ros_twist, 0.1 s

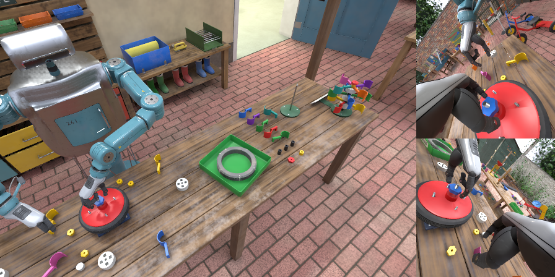R 521 -266 144, -1 0 -100, 87 50 -1, 26, tips 15 18 125, 15 75 125, 6 44 74. L 519 -81 137, -1 1 -100, -36 93 1, 33, tips 15 -14 124, 15 -79 125, 6 -44 73. Base. Camera 1161 55 946, -59 37 -72, 57 82 -4

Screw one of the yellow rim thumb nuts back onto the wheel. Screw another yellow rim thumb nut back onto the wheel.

right_twist: {linear: {x: 0.129, y: 0.072, z: -0.107}, angular: {x: 0.00, y: 0.01, z: -0.23}}
right_gripper: {position: 0.026}
right_thumb: {thumb_x: 0.000, thumb_y: 0.000, thumb_z: 0.000}
right_index: {index_x: 0.000, index_y: 0.000, index_z: 0.000}
right_middle: {middle_x: 0.000, middle_y: 0.000, middle_z: 0.000}
left_twist: {linear: {x: -0.001, y: 0.001, z: 0.025}, angular: {x: 0.00, y: 0.00, z: 0.00}}
left_gripper: {position: 0.032}
left_thumb: {thumb_x: 0.000, thumb_y: 0.000, thumb_z: 0.000}
left_index: {index_x: 0.000, index_y: 0.000, index_z: 0.000}
left_middle: {middle_x: 0.000, middle_y: 0.000, middle_z: 0.009}
cmd_vel: {linear: {x: 0.000, y: 0.000}, angular: {z: 0.00}}
